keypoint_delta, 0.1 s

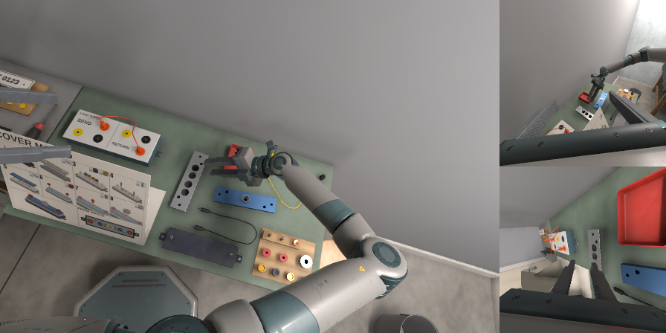R 26 864 356, -78 60 18, 49 77 -41, 38. L -288 531 290, 84 42 34, 43 -13 -89, 128. Base. Camera 983, 16 91 39, 98 -18 0

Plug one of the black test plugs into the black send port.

R538503459509501527484489480 L500500500500500500499500500 B500500500
